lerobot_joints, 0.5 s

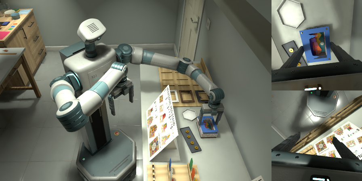R joints 113 22 -82 132 -64 88 -69, 359 -45 336, 0 0 -100, 0 100 0, 128. L joints 70 46 -69 75 75 -92 -18, 695 408 77, 0 0 -100, 70 72 0, 104. Torso joints 739. Base. Camera 1036 -586 1227, -54 52 -67, 71 71 -3
{"right_j1.pos": 112.7, "right_j2.pos": 22.2, "right_j3.pos": -82.4, "right_j4.pos": 132.0, "right_j5.pos": -63.7, "right_j6.pos": 87.7, "right_j7.pos": -69.3, "right_grip.pos": 100, "left_j1.pos": 69.6, "left_j2.pos": 45.9, "left_j3.pos": -68.7, "left_j4.pos": 74.8, "left_j5.pos": 74.6, "left_j6.pos": -92.2, "left_j7.pos": -18.2, "left_grip.pos": 81, "t1.pos": 739.3, "forward.pos": 0.0, "left.pos": 0.0, "turn_left.pos": 0.0}

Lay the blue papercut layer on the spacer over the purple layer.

{"right_j1.pos": 112.7, "right_j2.pos": 22.2, "right_j3.pos": -82.4, "right_j4.pos": 132.0, "right_j5.pos": -63.7, "right_j6.pos": 87.7, "right_j7.pos": -69.3, "right_grip.pos": 100, "left_j1.pos": 68.5, "left_j2.pos": 45.7, "left_j3.pos": -68.8, "left_j4.pos": 74.3, "left_j5.pos": 74.1, "left_j6.pos": -91.0, "left_j7.pos": -18.4, "left_grip.pos": 78, "t1.pos": 739.3, "forward.pos": 0.0, "left.pos": 0.0, "turn_left.pos": 0.0}
